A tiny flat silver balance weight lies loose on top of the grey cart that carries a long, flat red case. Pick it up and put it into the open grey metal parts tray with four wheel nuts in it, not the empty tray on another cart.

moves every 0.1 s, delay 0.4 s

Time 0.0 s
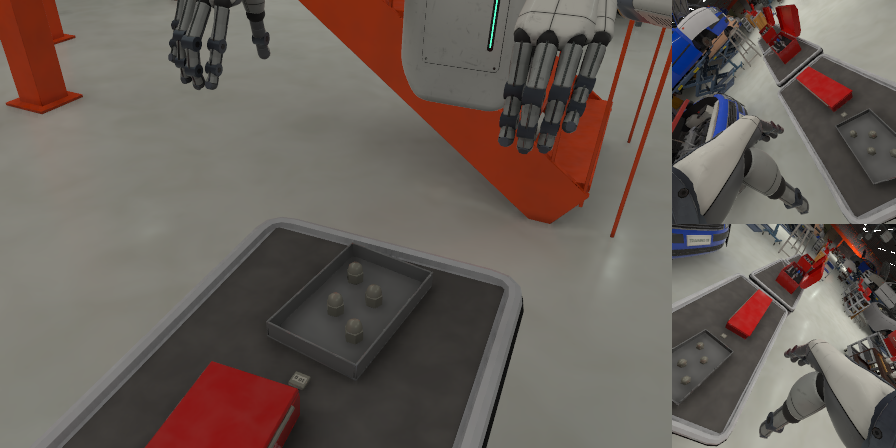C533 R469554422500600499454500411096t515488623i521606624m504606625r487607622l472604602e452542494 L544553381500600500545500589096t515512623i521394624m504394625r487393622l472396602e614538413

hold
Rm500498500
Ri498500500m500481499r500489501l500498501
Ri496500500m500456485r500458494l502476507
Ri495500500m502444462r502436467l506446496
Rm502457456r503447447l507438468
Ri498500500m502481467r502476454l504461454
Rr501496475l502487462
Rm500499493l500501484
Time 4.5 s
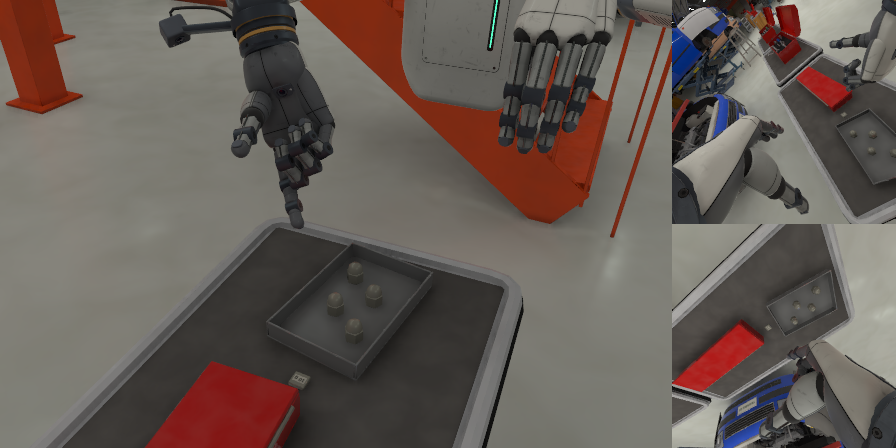C533 R482568371494537407544584531072t515488623i516605624m506544575r490540566l478539560e470543470 L544553381500600500545500589096t515512623i521394624m504394625r487393622l472396602e614538413

R505510495506527480500e509500493
R506509496506525481500e508500495
R505508496505524481500e507500494
R506507496505523482500e507500495
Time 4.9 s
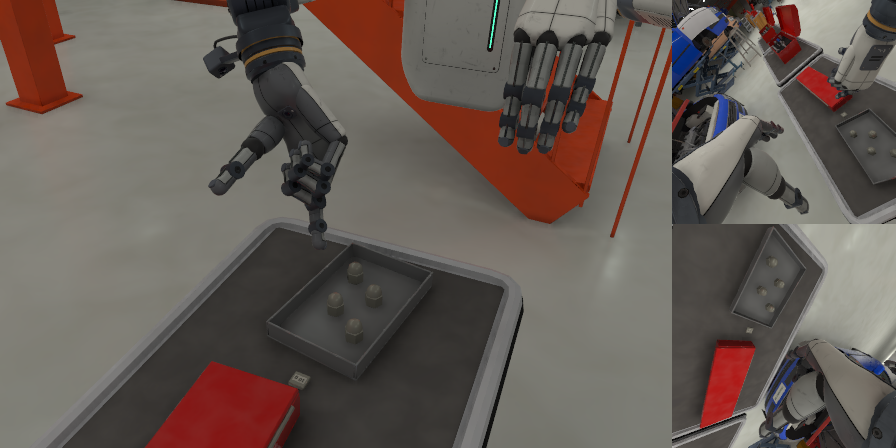C533 R483573368471552420580560510072t515488623i516605624m506544575r490540566l478539560e474543466 L544553381500600500545500589096t515512623i521394624m504394625r487393622l472396602e614539413

R506506496504521483500e506501496
R506505496504519485500e507500495
R505505497504517486500e506500496
R505503496503516487500
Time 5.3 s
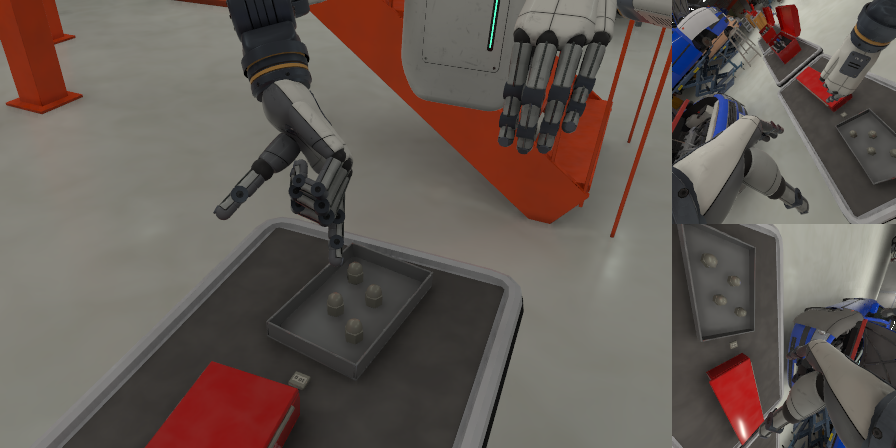C533 R485578367462569438592534481072t515488623i516605624m506544575r490540566l478539560e478543464 L544553381500600500545500589096t515512623i521394624m504394625r487393622l472396602e614538413

R504502496503514489500
R504502497502512490500
R504502498501510491500
R502502498502508493500
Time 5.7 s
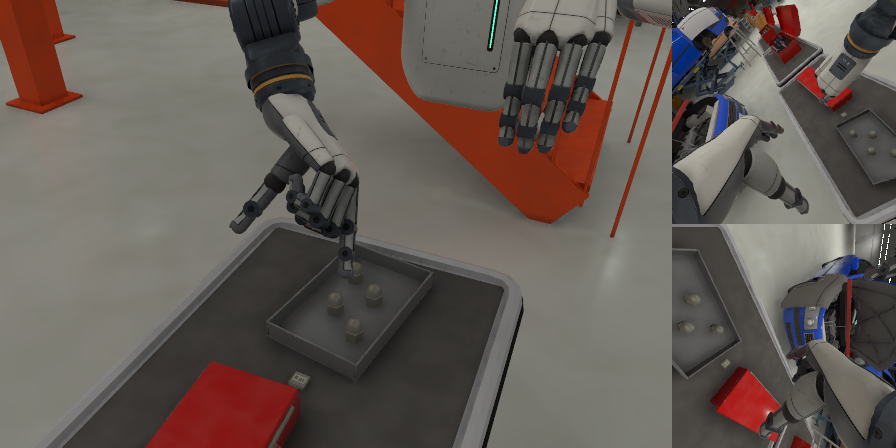C533 R487581366464581453589514456072t515488623i516605624m506544575r490540566l478539560e481543462 L544553381500600500545500589096t515512623i521394624m504394625r487393622l472396602e614538413

R501501498501507495500
R502500499501505497500
R501501500501502498500
R501500499500501499500
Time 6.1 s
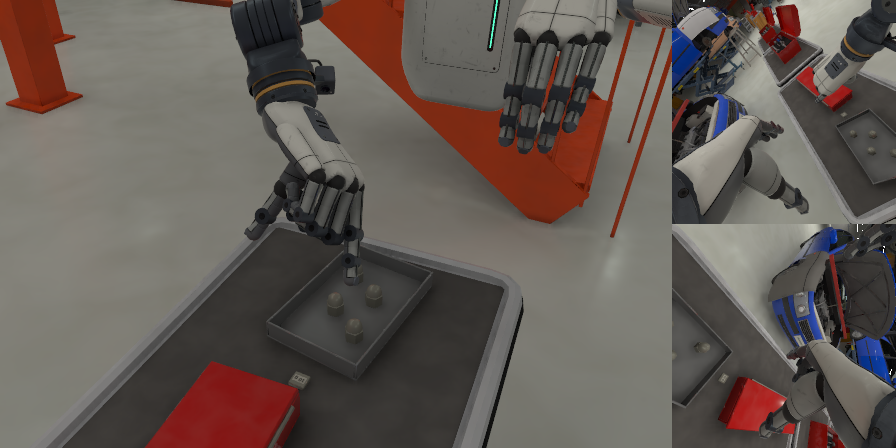C533 R489582365469587462581503442072t515488623i516605624m506544575r490540566l478539560e483543461 L544553381500600500545500589096t515512623i521394624m504394625r487393622l472396602e614539413

hold
R500500500
hold
Rt500503501i499497501
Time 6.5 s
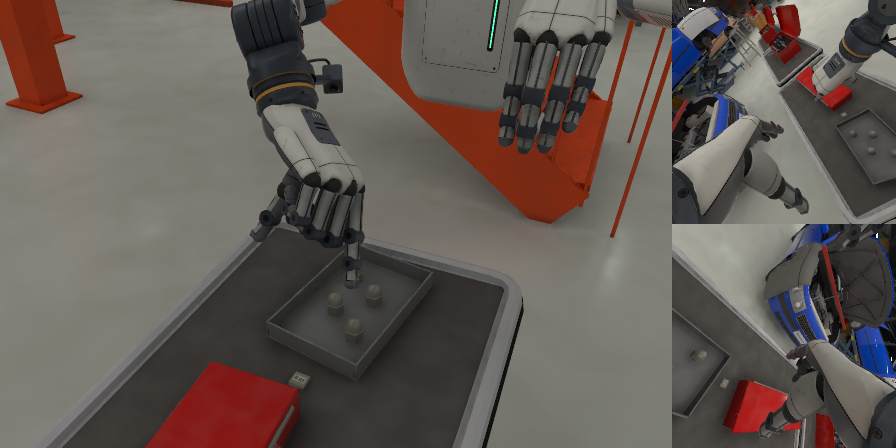C533 R490582364471589465578500437072t515488623i516605624m506544575r490540566l478539560e484543460 L544553381500600500545500589096t515512623i521394624m504394625r487393622l472396602e614539413

Rt500512501i499489501
R499499499i500489501
Rt500512500i500487498
R499499499t500509496i500488490
R499499499t500511490i501486483
R499500498t500512483i501489485
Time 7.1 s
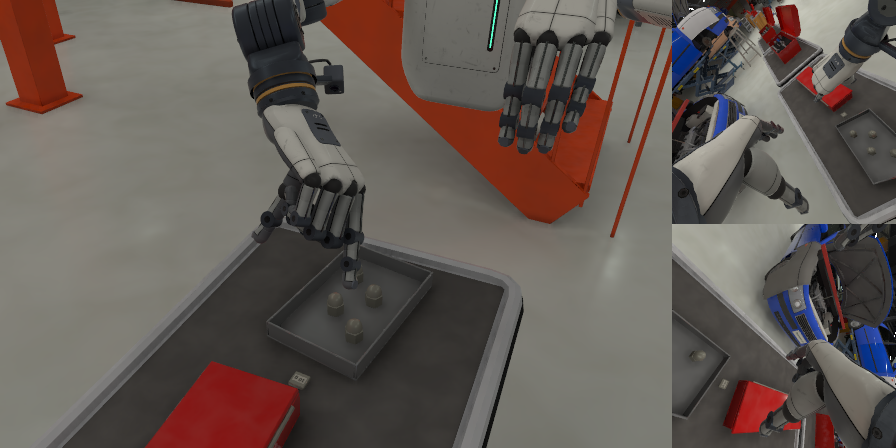C533 R490582364471589465577500436066t515491624i515601625m506544575r490540566l478539560e484543460 L544553381500600500545500589096t515512623i521394624m504394625r487393622l472396602e614539413

Rt500509486i501491492
R500500499500499500500t501510491i500497498
R499500499t500504497i500496500
Rt500503499
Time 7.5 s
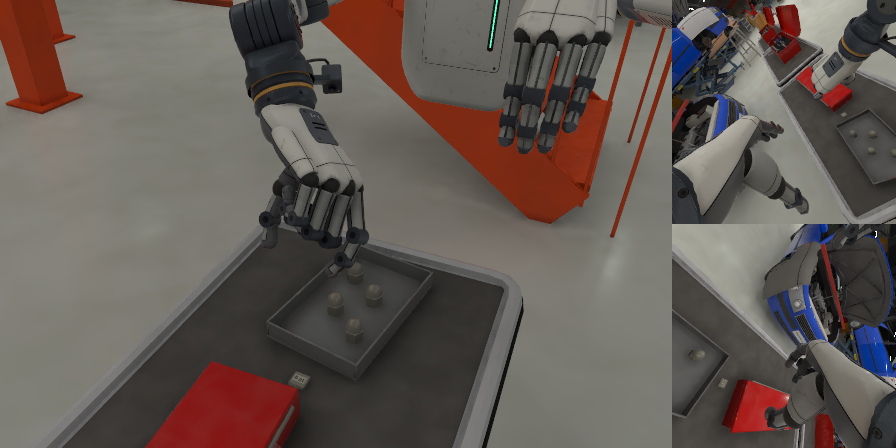C533 R489582364471589465577500437041t515507621i515582616m506544575r490540566l478539560e485543460 L544553381500600500545500589096t515512623i521394624m504394625r487393622l472396602e614539413

Rt500501499i501496499m500500499
R500501499t501500500i500499500
Rt501503499i501497498r500501499
Rt501501500i500501500r500501500
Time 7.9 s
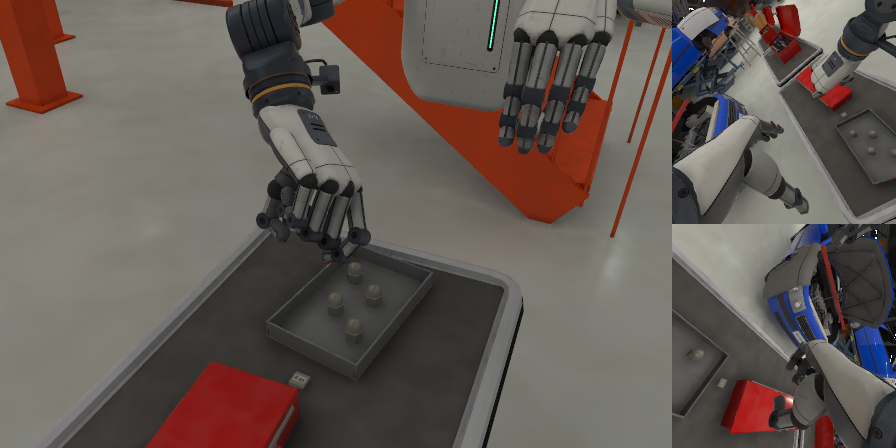C533 R489582363472589465578500437025t516519607i516575608m506544575r490540566l478539560e487543459 L544553381500600500545500589096t515512623i521394624m504394625r487393622l472396602e614539413

Rt500501500
hold
hold
R500503500 L500503500
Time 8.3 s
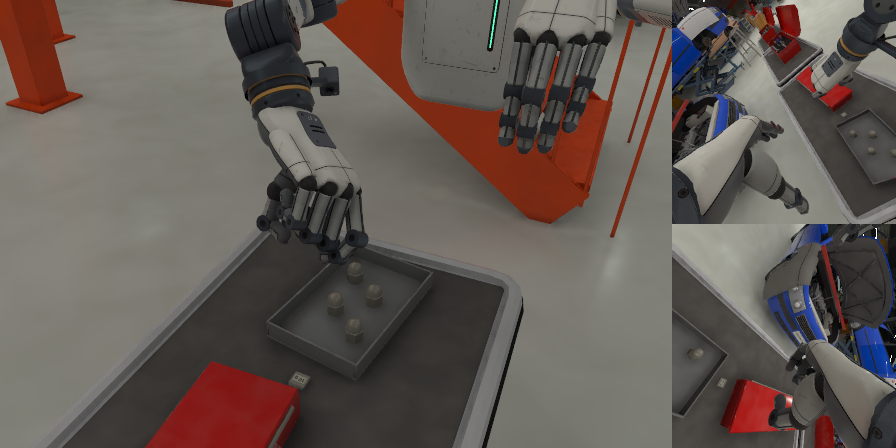C533 R489582363472589465578500437023t517520606i517571608m506544574r490540566l478539560e488542458 L544553381500600500545500589096t515512623i521394624m504394625r487393622l472396602e614539413

R500508500e498507501 L500508500e500508500
R499515500e498514501 L500515500e500515500
R499521500e498520501 L500521500e500520500
R500525500e499523501 L500525500e501523500
R500522500e499521500 L500523500e501521500
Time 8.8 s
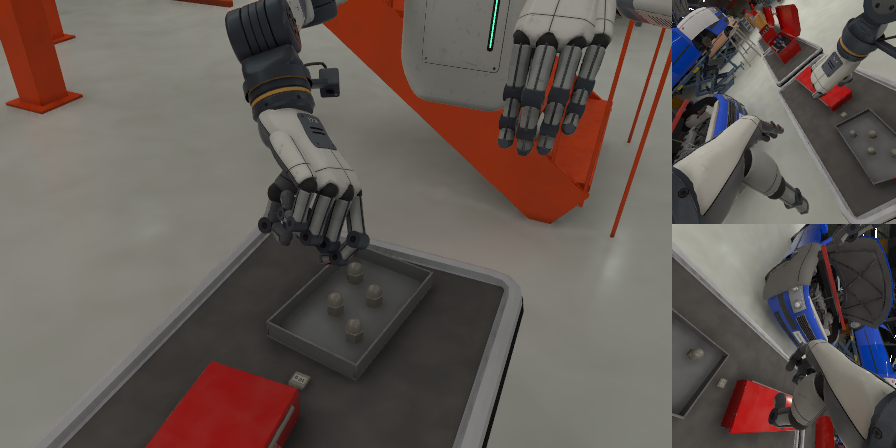C533 R489583363471589465578500437022t517521606i517572607m506544574r490541566l478539560e488543458 L544554381500600500545500589096t515512623i521394624m504394625r487393622l472396602e614539413

R500520500e500520500 L500520500e500520500
R500521500e500521500 L500520500e500521500
R500521500e500521500 L500520500e500521500
R500521500e500522500 L500522500e500522500
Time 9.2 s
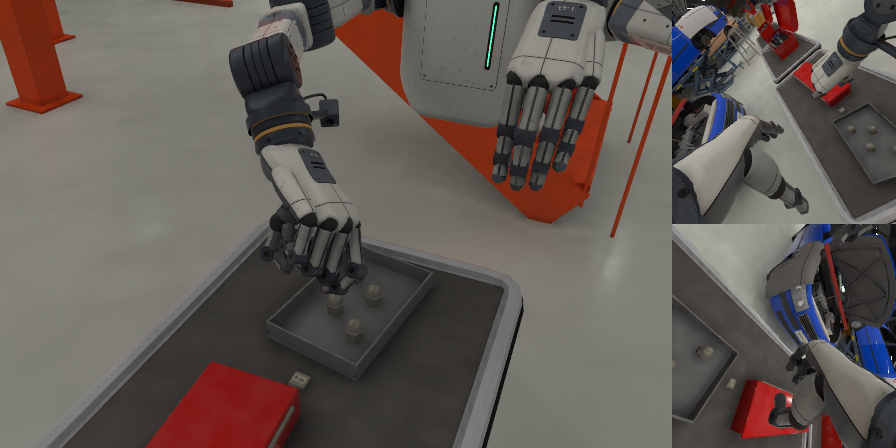C533 R489593363472589465578500437022t517521606i517572607m506544574r490541566l478539560e487551459 L544564381500600500545500589096t515512623i521394624m504394625r487393622l472396602e614547413

R500521500e500522500 L500522500e500522500
R501523500e499523500 L500523500e500522500
R500523500e499523500 L500522500e500522500
R499521500e500522500 L500521500e500522500
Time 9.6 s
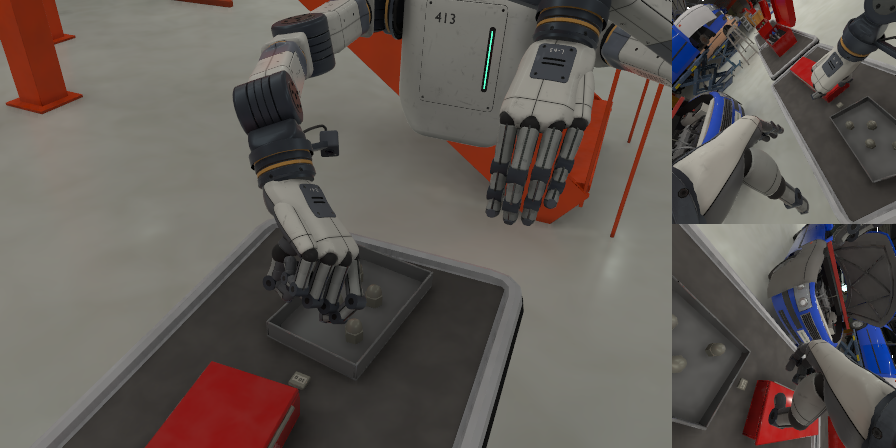C533 R489602363471589465578500437022t517521606i517572607m506544574r490541566l478539560e487560459 L544573381500600500545500589096t515512623i521394624m504394625r487393622l472396602e615556413

R500519500e500520500 L500519500e499521500
R501514500e500517500 L500514500e498517500
R500506500 L500506500e500510500
hold
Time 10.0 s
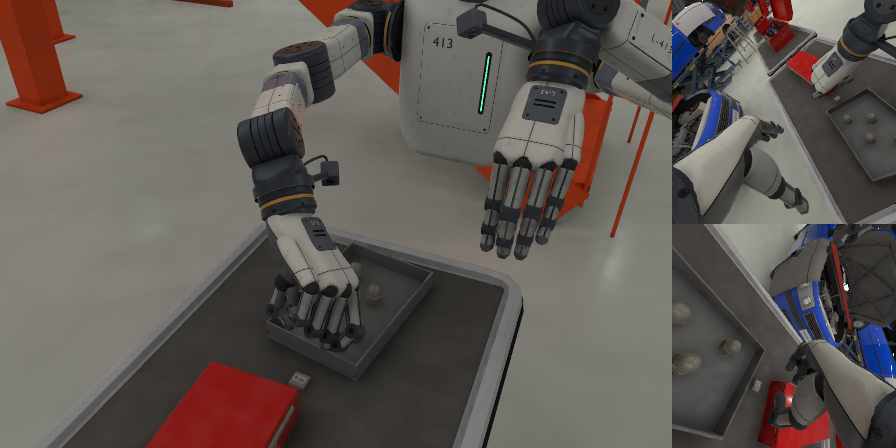C533 R489612363471589465578500437022t517521606i517572607m506544574r490541566l478539560e487570459 L544583381500600500545500589096t515512623i521394624m504394625r487393622l472396602e615566413

hold
hold
hold
hold
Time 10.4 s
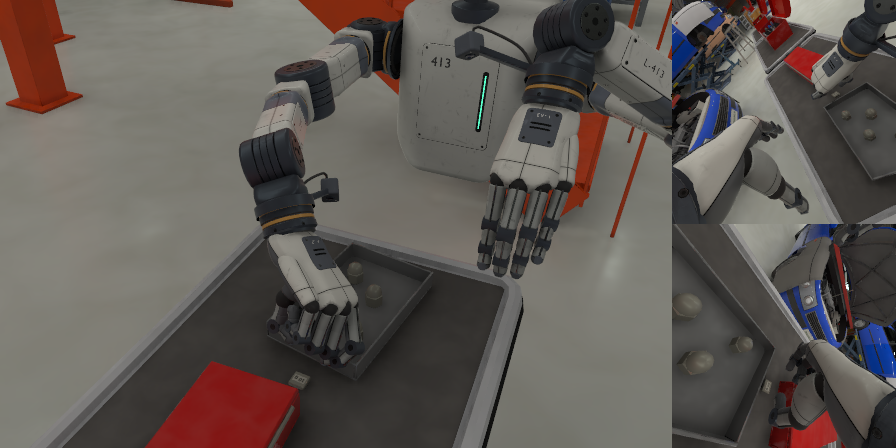C533 R489617363471589465578500437022t517521606i517572607m506544574r490541566l478539560e487577459 L544588381500600500545500589096t515512623i521394624m504394625r487393622l472396602e614574413

R500502500
R499504500
R497505501
R497505501
R498505501
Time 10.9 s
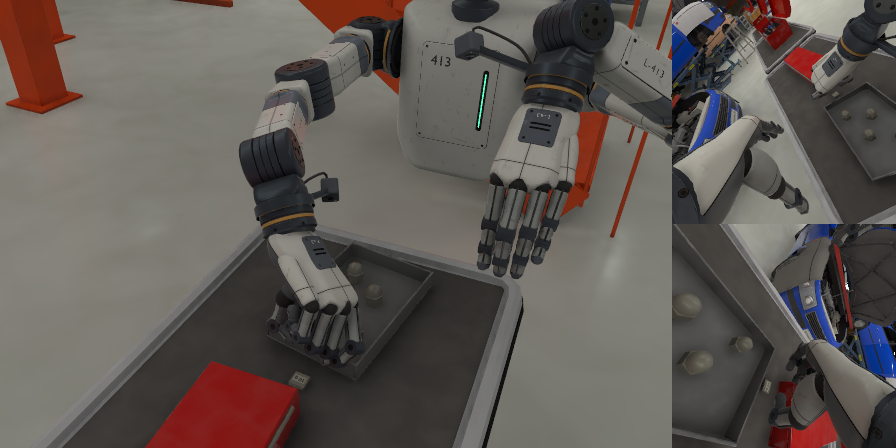C533 R489617363472589465578500437022t517521606i517572607m506544574r490541566l478539560e487577459 L544588381500600500545500589096t515512623i521394624m504394625r487393622l472396602e614573413

R498506501
R498506501
R498506501
R498505501
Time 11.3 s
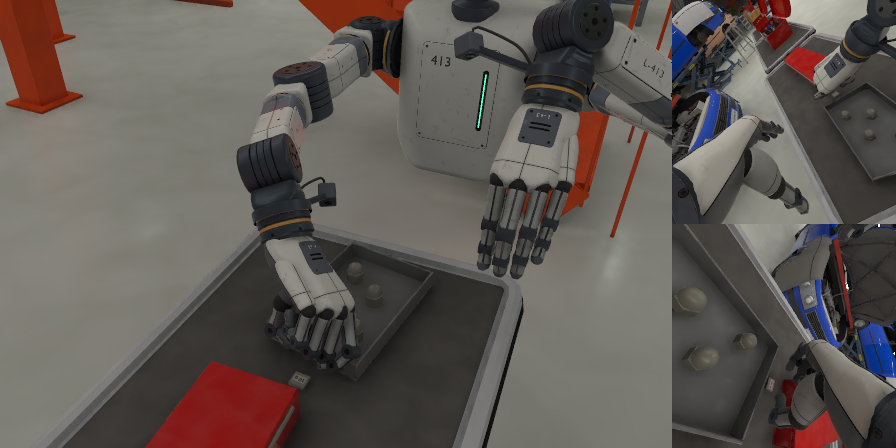C533 R488619363472589465578500437022t517521606i517572607m506544574r490541566l478539560e487578459 L544588381500600500545500589096t515512623i521394624m504394625r487393622l472396602e614573413

R498505501
R498505501
R498505501
R498505501500501500500
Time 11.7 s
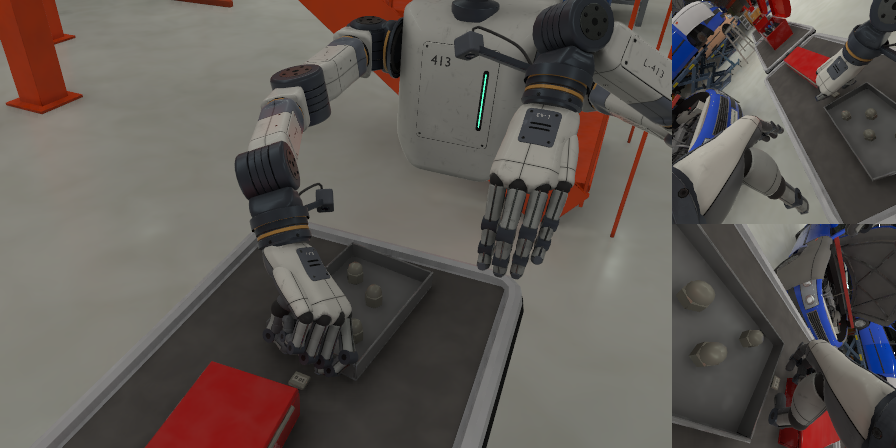C533 R487622364472589465578500437022t517521606i517572607m506544574r490541566l478539560e486579459 L544588381500600500545500589096t515512623i521394624m504394625r487393622l472396602e614573413

R499506501
R500506500
R500506500
R501505500
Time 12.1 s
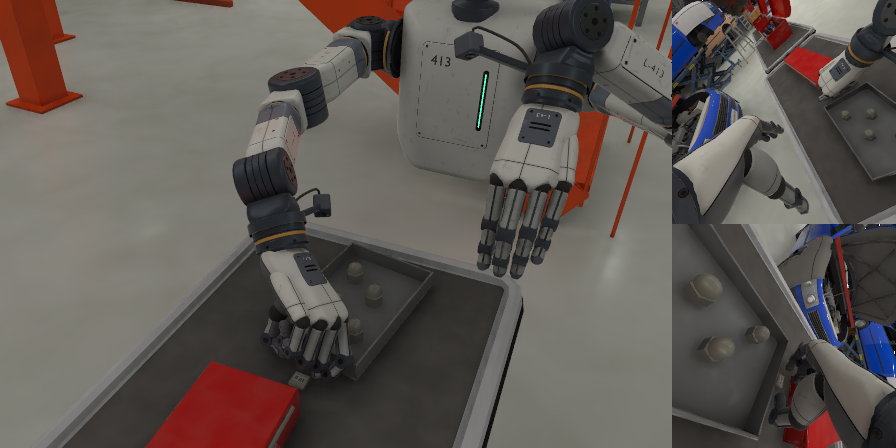C533 R486624364471589465578500437022t517521606i517572607m506544574r490541566l478539560e485580460 L544588381500600500545500589096t515512623i521394624m504394625r487393622l472396602e614573413

R500505500
R500506500
R500500500
hold
